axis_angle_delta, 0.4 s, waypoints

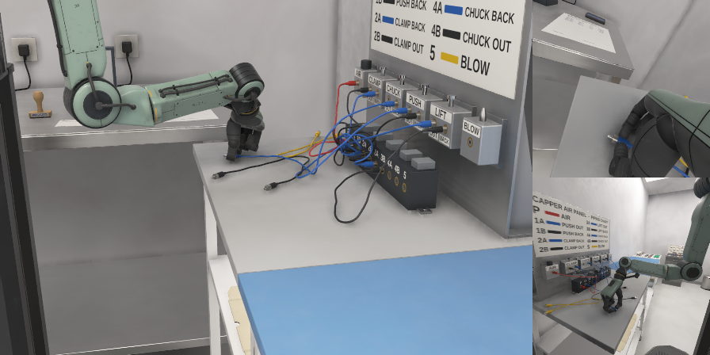R 420 245 -4, -19 8 -98, 41 91 -1, 0, tips 23 42 128, 25 68 130, 8 53 76, -13 50 69. Base. Camera 219 -1326 477, 17 93 -32, 98 -18 -1

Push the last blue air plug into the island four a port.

position: 1.0 -0.3 4.0; rotation: -0.16 0.12 -0.98 11.7; thumb: 0.2 1.6 -0.8; index: 0.3 -1.4 -0.9; middle: 0.0 0.1 0.0; ring: 0.0 0.1 -0.1
